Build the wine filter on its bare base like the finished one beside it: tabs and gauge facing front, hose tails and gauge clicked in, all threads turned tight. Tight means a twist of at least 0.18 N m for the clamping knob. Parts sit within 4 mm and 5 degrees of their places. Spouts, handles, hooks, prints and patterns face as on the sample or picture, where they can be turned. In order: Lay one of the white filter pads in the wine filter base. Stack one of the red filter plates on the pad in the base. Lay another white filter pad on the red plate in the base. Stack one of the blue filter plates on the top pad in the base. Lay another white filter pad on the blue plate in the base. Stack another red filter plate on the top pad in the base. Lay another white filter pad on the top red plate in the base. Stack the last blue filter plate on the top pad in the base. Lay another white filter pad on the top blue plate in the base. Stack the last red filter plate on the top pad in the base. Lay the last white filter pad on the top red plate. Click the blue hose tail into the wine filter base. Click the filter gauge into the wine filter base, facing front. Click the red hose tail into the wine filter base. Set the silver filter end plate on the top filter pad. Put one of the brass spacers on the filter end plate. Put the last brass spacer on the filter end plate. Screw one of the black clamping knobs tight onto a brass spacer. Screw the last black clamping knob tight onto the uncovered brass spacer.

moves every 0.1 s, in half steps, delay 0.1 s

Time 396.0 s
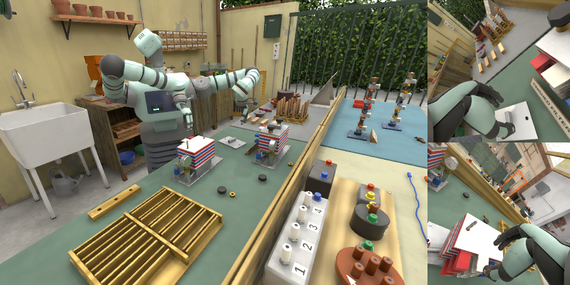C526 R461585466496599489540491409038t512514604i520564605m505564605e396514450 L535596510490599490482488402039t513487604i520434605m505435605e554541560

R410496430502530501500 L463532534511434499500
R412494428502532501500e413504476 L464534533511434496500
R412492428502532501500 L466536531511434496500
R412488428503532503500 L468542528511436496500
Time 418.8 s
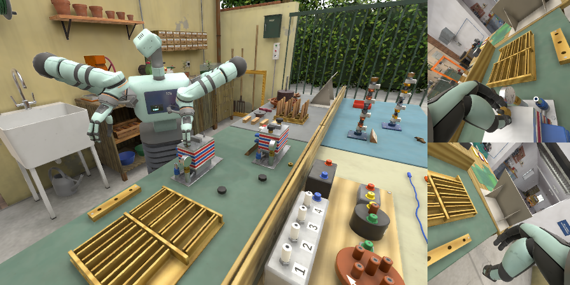C526 R400571413486599501467496406038t512514604i520564605m505565605e342512453 L469594444500600500481500598013t514474605i520449606m505447606e526523501

Lt499500500i500501500m500500501
Lt499501500i500499500m500499500
Lt499501500i500498500m500498500
Lt500502499i500498499m500498499
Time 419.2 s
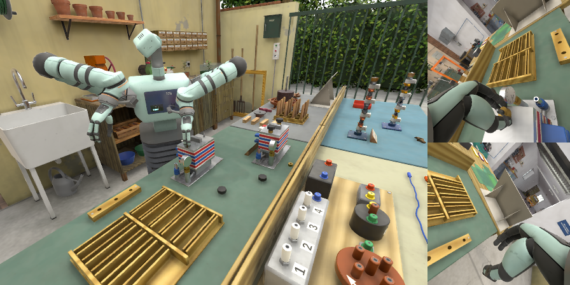C526 R400571413486599501467496406038t512514604i520564605m505565605e342512453 L469594444500600500481500598017t513476605i521448606m505445606e526523501

Li500497500m500497500
Lt500508500i499490500m500492500
Lt500511500i499487500m500489499
Lt500509500i500490500m500492499
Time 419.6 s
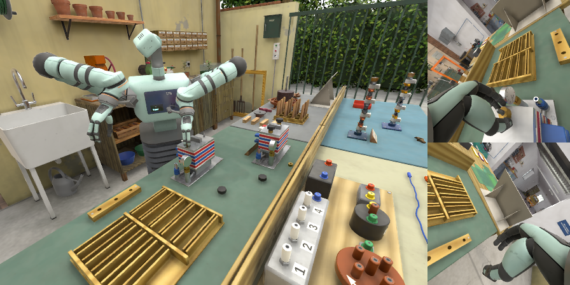C526 R400571413486599501467496406038t512514604i520564605m505565605e342512453 L469594444500600500481500598030t513482605i520439606m505438606e526523501

Li500495500
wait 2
L500496503
hold
L499492502
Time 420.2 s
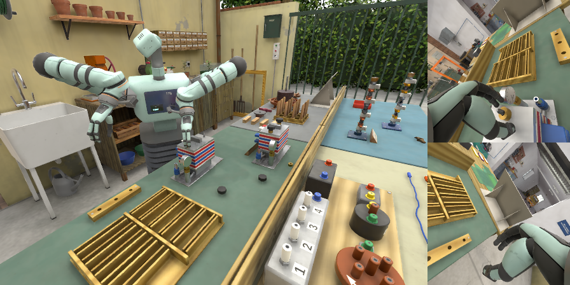C526 R400571413486599501467496406038t512514604i520564605m505565605e342512453 L469593444500600500481500598040t513487604i520434606m505434605e526523501

L499488502
L500480503
L500468503
L500452503
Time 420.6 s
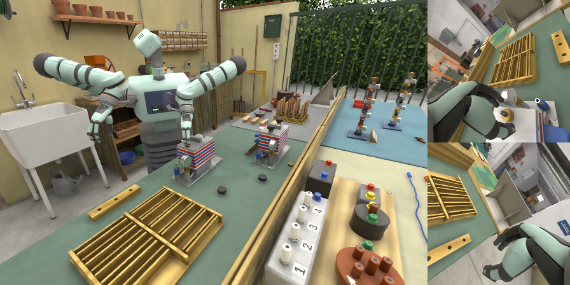C526 R400571413486599501467496406038t512514604i520564605m505565605e342512453 L469590444500600500481500598040t513487604i520434606m505434605e526521501

L500432503
L500416503
L500408503
L500416503
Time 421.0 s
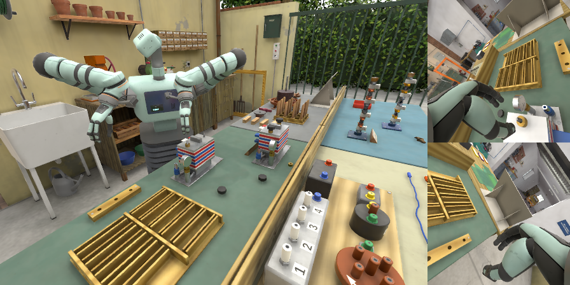C526 R400571413486599501467496406038t512514604i520564605m505565605e342512453 L469575444500600500481500598040t513487604i520434606m505434605e526514506

L500440503
L502466501
L502486501
hold
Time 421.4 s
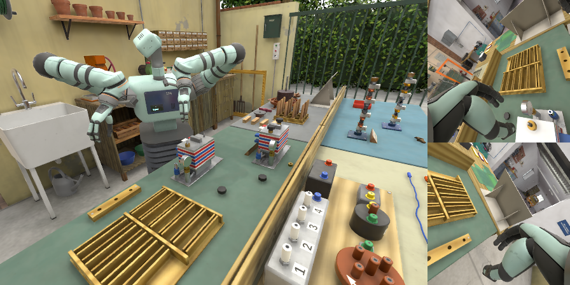C526 R400571413486599501467496406038t512514604i520564605m505565605e342512453 L469564444500600500481500598040t513487604i520434606m505434605e525509510

hold
hold
B502497500
B508489500
B516477500
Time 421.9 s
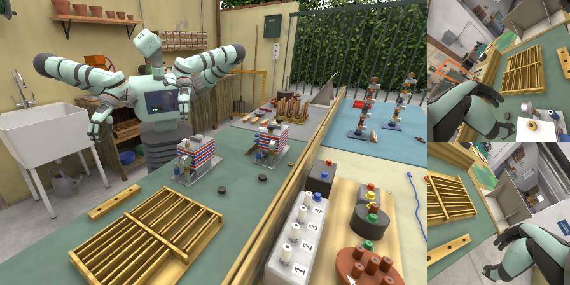C526 R399570413485599500467495406038t512514604i520564605m505565605e341512451 L469564443500600499481501598040t513487604i520434606m505434605e524509508

B523466500
B529458500
B532453500
B532452500
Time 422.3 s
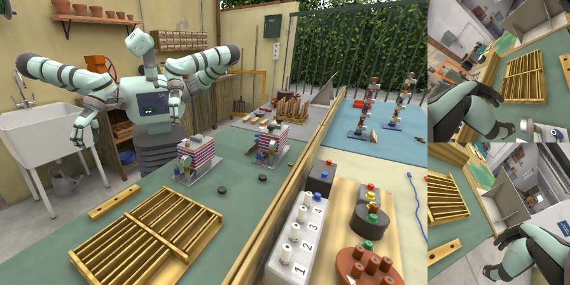C526 R390571399485599501467496406038t512514604i520564605m505565605e332512439 L459564430500600500481500598040t513487604i520434606m505434605e515509495

B530455500
B526462500
B520471500
B512482500
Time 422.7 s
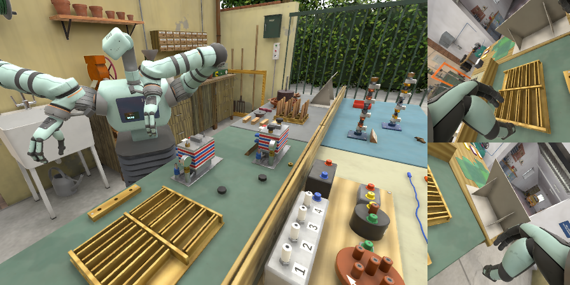C526 R376571379486599501467496406038t512514604i520564605m505565605e319512419 L445564409500600500481500598040t513487604i520434606m505434605e502509477

hold
hold
B500500500
R500506500e502512494 L502508501e498514487
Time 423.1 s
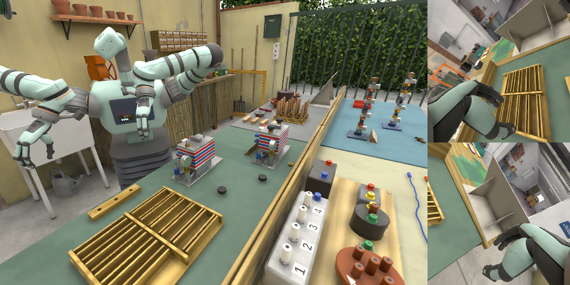C526 R373571375486599501467496406038t512514604i520564605m505565605e316511415 L442564406500600500481500598040t513487604i520434606m505434605e499509473

R495530490503500500500e503528490 L495528490503500500500e504534483
R496546492e504544485 L496542489e511552481
R500546497e502550486 L501544496e513556482
R502534504e499546489 L503536505e512552486
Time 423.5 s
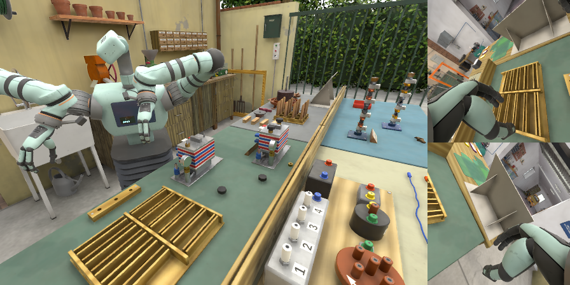C526 R373577374485599502468497405038t512514604i520564605m505565605e316517413 L442570405500600501481499598040t513487604i520434606m505434605e500515469

R501520508e496540492 L501522511e509542489
R499502510497500500500e498522496 L498502512497500500500e505524494
hold
R498494506
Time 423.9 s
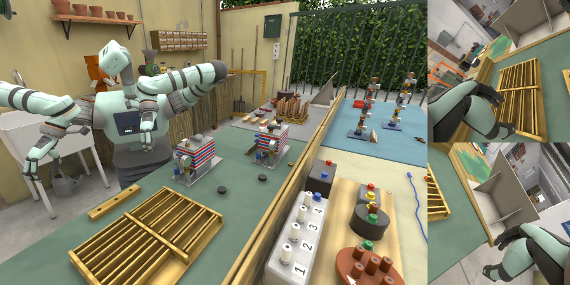C526 R373582374486599500468496405038t512514604i520564605m505565605e314525412 L442576405500600500481500598040t513487604i520434606m505434605e502524468

hold
hold
L515502492502492504500t500498500i500502500m500501500
L534504484505480507500t500496500
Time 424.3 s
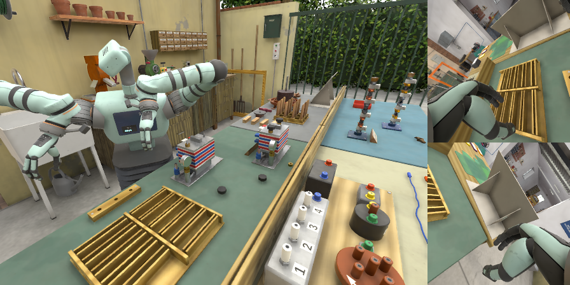C526 R373582375485599500468496405038t512514604i520564605m505565605e314525412 L442576406500600500481500598040t513487604i520434606m505434605e502524468

L564508480507462511500t500491499i500505499m500504499
R500496503 L589512481510448513500t500498500i500502500m500501500
L604516488515442513500t500502500i500499500m500501500
L609516498518440510500i500498500
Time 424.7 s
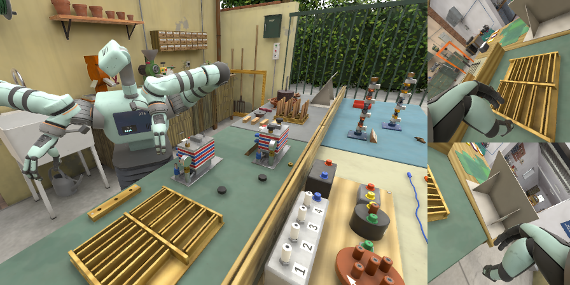C526 R373582375485599501468496405038t512514604i520564605m505565605e314525412 L458578401490599505451490587032t513481604i520438605m505436605e507527471

L609516508516440506500
L608516518516440503500
L606514524517442501500
L605512528517444499500
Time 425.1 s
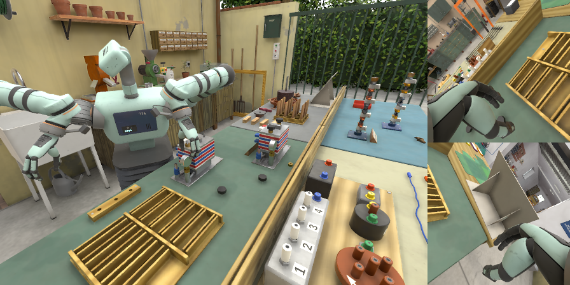C526 R373582375485599501468496405038t512514604i520564605m505565605e314525412 L482582403480597511419477554036t513485604i520436605m505436605e511529476

L604512532514446496500
L602512537512448495500
L603510540511450493500
L602510544511452493500
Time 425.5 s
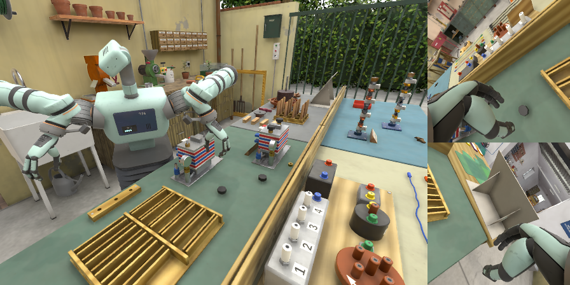C526 R373582375485599501468496405038t512514604i520564605m505565605e314525412 L504586409477596513404475515036t513485604i520436605m505436605e515530480

L599510547509452492500
L598508548508454491500
L598508548505456491500
L595508552501458490500
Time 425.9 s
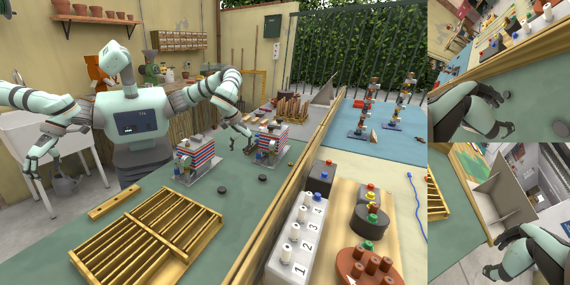C526 R373582375485599501468496405038t512514604i520564605m505565605e314525412 L524588418477597511404479483036t513485604i520436605m505436605e517531484

L595508554499460489500
L594510556498462490500
L593510557495462490500
L590512558495462490500
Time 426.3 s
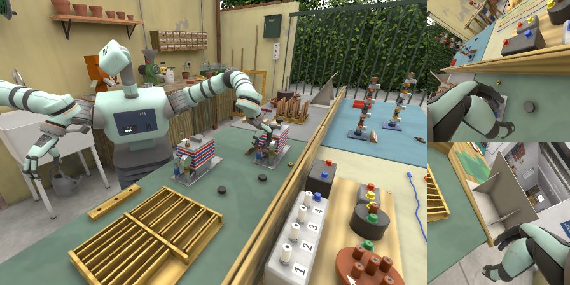C526 R373582375485599500468496405038t512514604i520564605m505565605e314525412 L548591430481598502414485451036t513485604i520436605m505436605e521535492

L589514559492462491500
L587516561489460491500
L585520561486458491500
L582526561486458491500
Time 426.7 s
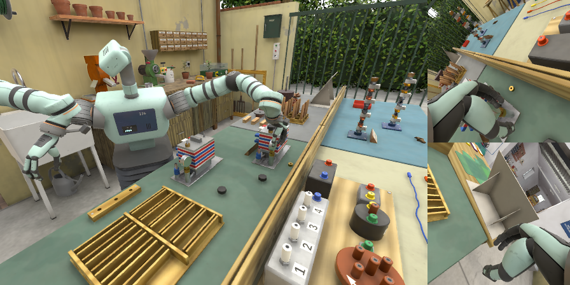C526 R373582375485599500468496405038t512514604i520564605m505565605e314525412 L569595443488599490432485428036t513485604i520436605m505436605e524540497

L576538562488452490500
L567552557489446488500
L550566543493444486500
L531572529496444486500
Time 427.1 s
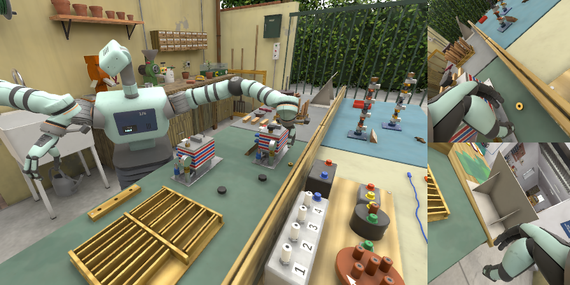C526 R373582375485599500468496405038t512514604i520564605m505565605e314525412 L586606455501598479463481409036t513485604i520436605m505436605e527548496

L513560516500456487500
L502540507502472491500
L497518503501488496500
hold
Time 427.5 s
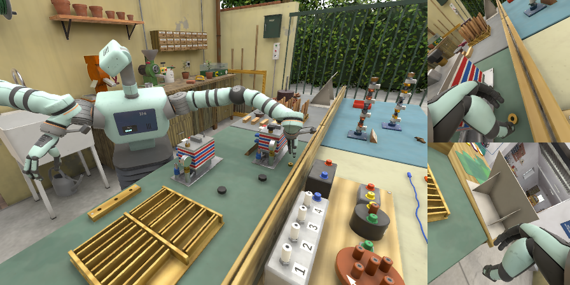C526 R373582375485599501468496405038t512514604i520564605m505565605e314525412 L590618458513597481489483402036t513485604i520436605m505436605e527554492

hold
hold
hold
hold
L496494499
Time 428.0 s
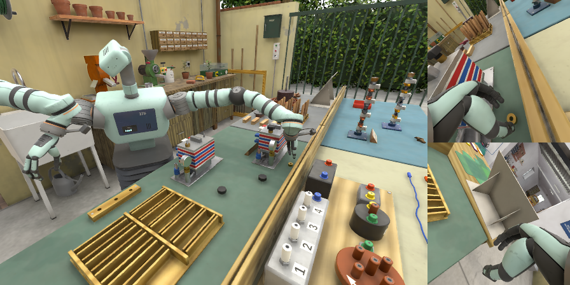C526 R373582375485599500468496405038t512514604i520564605m505565605e314525412 L590619458514597482490483402036t513485604i520436605m505436605e527555492

L494494498
L494494500
hold
hold
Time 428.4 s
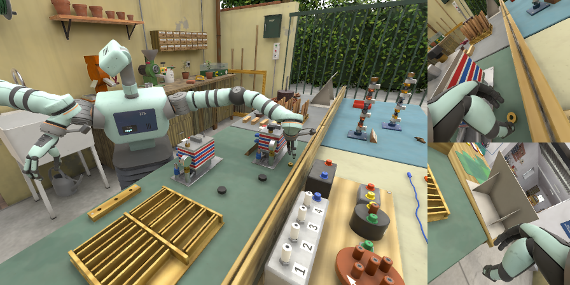C526 R373582375485599500468496405038t512514604i520564605m505565605e314525412 L589618457514597482489483402036t513485604i520436605m505436605e527555492

L495510503
L493524505
L495534506
L496540505
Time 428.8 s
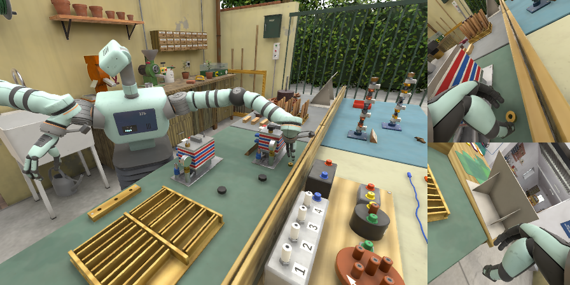C526 R373582375485599500468496405038t512514604i520564605m505565605e314525412 L589624458514597482490483402036t513485604i520436605m505436605e527557492

L497536503
L496526502
L496512502
hold
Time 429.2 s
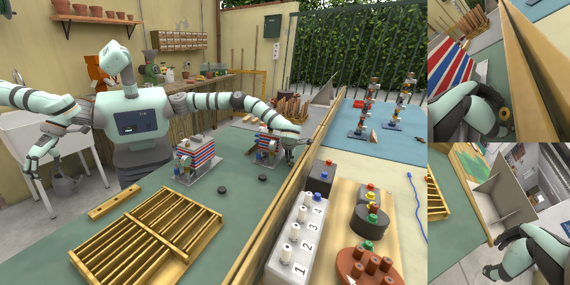C526 R373582375485599500468496405038t512514604i520564605m505565605e314525412 L589630458514597482490483402036t513485604i520436605m506437604e527560491

Lm500499501
hold
Lt500497500i500502500m500501501
Lt500495500i500505500m500503501
Lm500504501
Lt500496500i500504500
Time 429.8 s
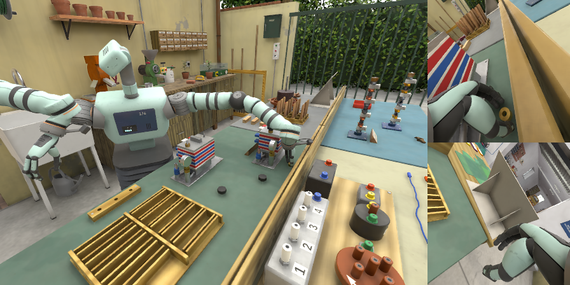C526 R373582375485599500468496405038t512514604i520564605m505565605e314525412 L589630458514597482490483402030t513482604i520439605m506439605e527560491

Lt500496500i500504500m500504500
Li500504500m500504500
Lt500497500i500504500m500504500
Lt500496500i500504500m500504501
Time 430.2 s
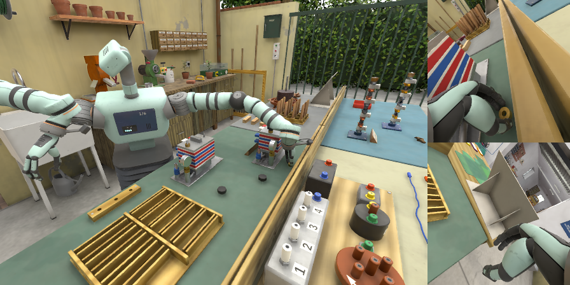C526 R373582375485599501468496405038t512514604i520564605m505565605e314525412 L589630458514597482490483402023t513479604i520443605m506444604e527560491

Li500504500m500503501
Lt500496500i500505500m500504501
Lt500501500i500505500m500499500
Lt500496499i500501499m499501499
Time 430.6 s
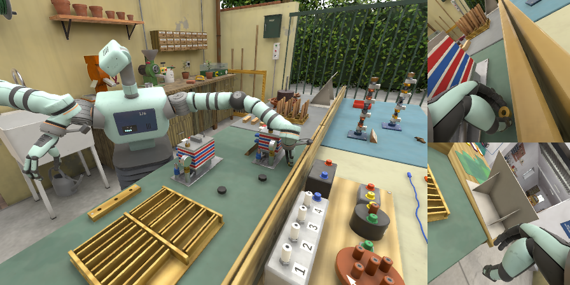C526 R373582375485599500468496405038t512514604i520564605m505565605e314525412 L589630458514597482489483402017t513477605i520448606m506447605e527560491

Lt501489497i499503498m499504498
Lt501484495i499504498m499506498
Lt501488497i499504499m500505499
hold
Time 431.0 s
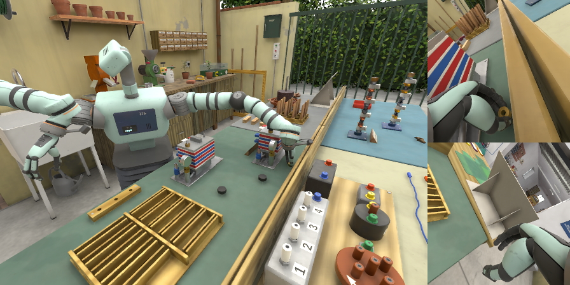C526 R373582375485599501468496405038t512514604i520564605m505565605e314525412 L589630458514597482489483402014t513475604i520448605m505447605e528560491

Li499505499m500505498
Lm500506498
hold
hold
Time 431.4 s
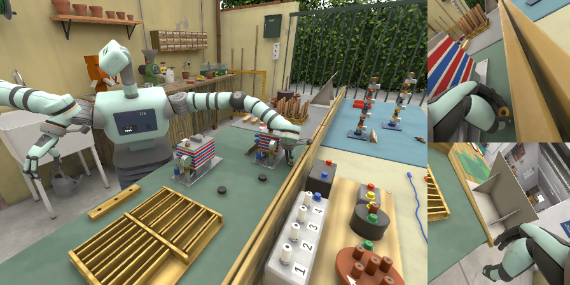C526 R373582375485599500468496405038t512514604i520564605m505565605e314525412 L589630458514597482489483402014t513475604i520448605m505448605e527560491

Lt500488496i499505498
L497488500
L497474500m500506497
L490464481500500503500t501488496
L476462448499500510500t501487496i499506498m499507497
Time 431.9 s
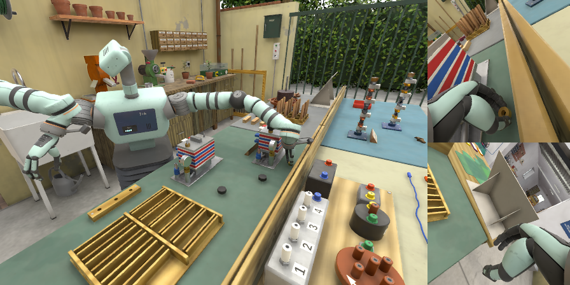C526 R373582375485599500468496405038t512514604i520564605m505565605e314525412 L589627457513597482490483402014t513475604i520449605m506447605e527559490

L462466424498500514500
L452470418499502517500
L440472423500502518500
L426468432499502517500t501486496i499507498m500508497
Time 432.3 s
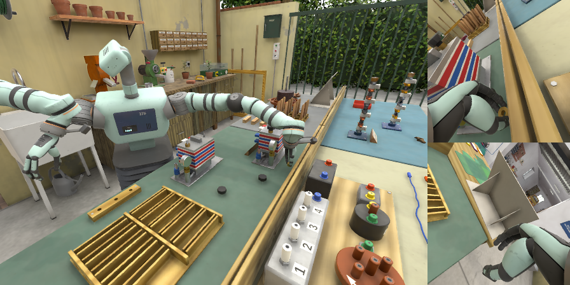C526 R373583375485599501468496405038t512514604i520564605m505565605e314525412 L580621441502598481491481402014t513475604i520449605m505447605e521560474

L419464447499500517500t501485496
L412458462501496514500
L406456475502492510500t502486495i499506498
L404454490502488507500t501494498i499503499m500503499
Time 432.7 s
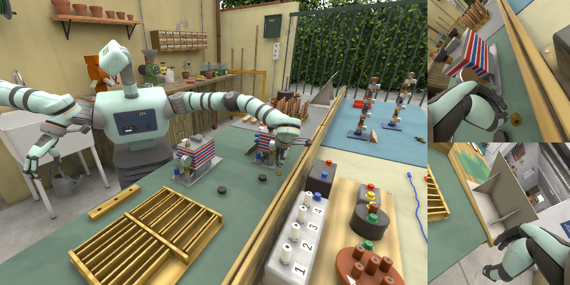C526 R373582375485599500468496405038t512514604i520564605m505565605e314525412 L562613429492598481494481402000t513463601i519454603m505454602e520552474

L404452503503486505500t499508504i501497502m501497503
L409454512504484501500t499506504i501499502m501500503
L446472512t499504503i501500501
L482490509t500498501i500504501m500504501
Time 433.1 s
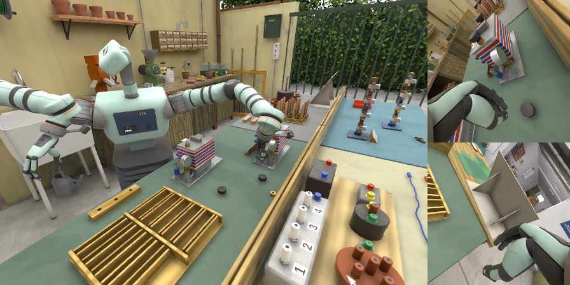C526 R373582375485599501468496405038t512514604i520564605m505565605e314525412 L544604429492598482504483402001t513467603i520452605m505453605e521544481

Lt500496500i500505500m500504500
Lm500502500
L499498502t501493498i499504498m499504498
Lt501487495i498506497m499507496
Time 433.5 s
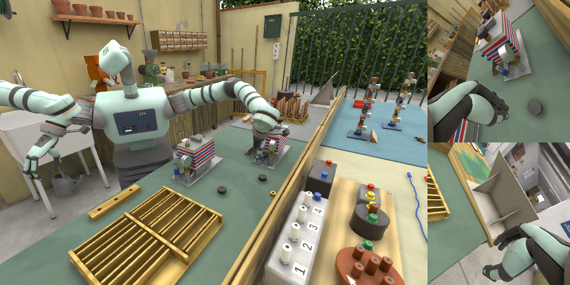C526 R373583375485599501468496405038t512514604i520564605m505565605e314525412 L542604430491598483505483402000t512465605i520457605m506457606e521543482

Lt501491497i499503499m499505498
L500498500500504500500t501496499i500501500m500502499
L504502493501514498500t500505500i501494500m500494500
L507508482501526496500t500516501i501485501m500484501
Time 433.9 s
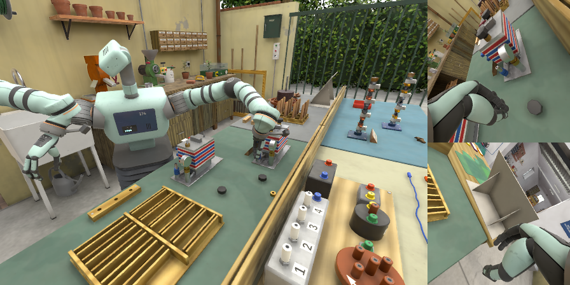C526 R373582375485599500468496405038t512514604i520564605m505565605e314525412 L542604429491598483502483401000t513463604i520457605m505458605e520544480

L512512473501544493500t500521500i500482500m500483500
L513514469502558491500i500484500m500484500
L513514469502564491500
L513512469502566491500i499496500
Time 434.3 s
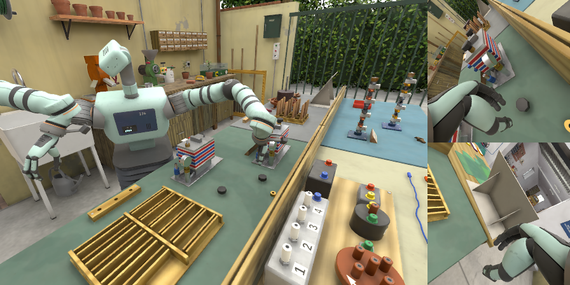C526 R373583375485599501468496405038t512514604i520564605m505565605e314525412 L545607423491599488466486407030t513482604i521439605m505439605e518544475

L515512470503566490500t500502500
L516510469502566488500
L516510469502566491500
L516512469501566493500
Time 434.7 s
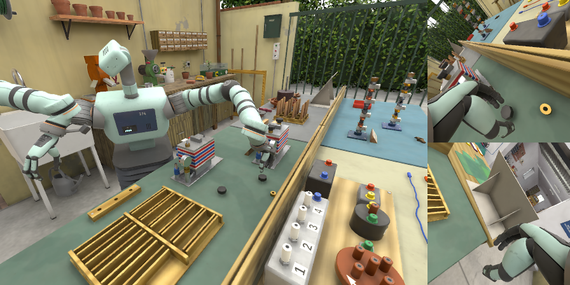C526 R373582375485599500468496405038t512514604i520564605m505565605e314525412 L548610417493600494429491430036t513485604i520437605m505437605e517545474

L517512467501566493500
L516514469501566493500
L516518472499564492500
L515518476498556493500
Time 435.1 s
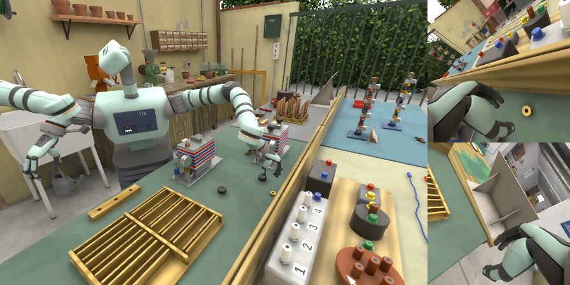C526 R373582375485599501468496405038t512514604i520564605m505565605e314525412 L553614408497600500402497480036t513485604i520437606m505437605e519547476

L509516486498540496500
L503512497500524497500
L500504500
L499498502500504500500
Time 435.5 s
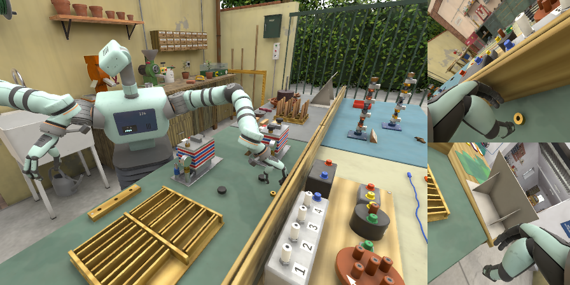C526 R373582375485599501468496405038t512514604i520564605m505565605e314525412 L555618405500600500400500507036t513485604i520437606m505437605e521549478

hold
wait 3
L500496503
hold
hold
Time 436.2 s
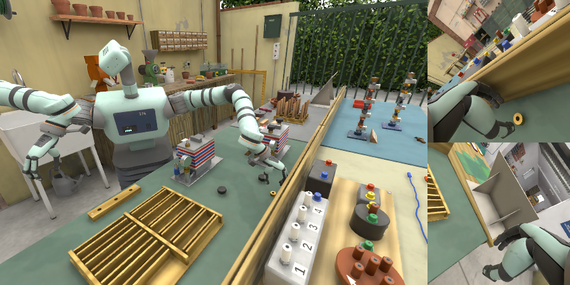C526 R373582375485599501468496405038t512514604i520564605m505565605e314525412 L555618406500600500400500508036t513485604i520437606m505437605e521549478

L497510503498498499500
L497526503
L499536502
L499540502
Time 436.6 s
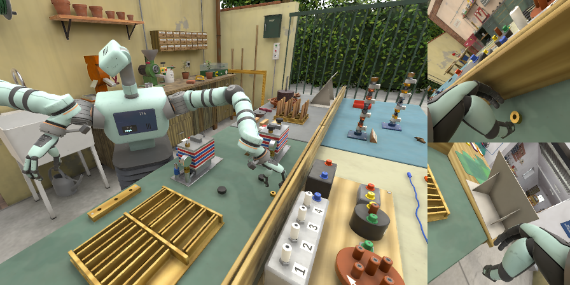C526 R373582375485599501468496405038t512514604i520564605m505565605e314525412 L555624406500600500400500507036t513485604i520437606m505437605e521552477

L497536503
L497526503
L497512500
hold
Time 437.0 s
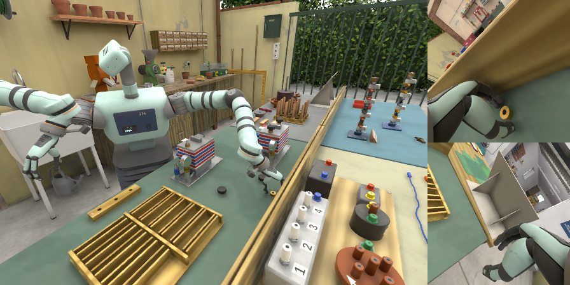C526 R373582375485599501468496405038t512514604i520564605m505565605e314525412 L555630406500600500400500507036t513485604i520437606m505437605e521555476

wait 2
Lt500495500i500505500m500505500
hold
Lt500495500i500506500m500505500
Lt500496500i500506500m500505500
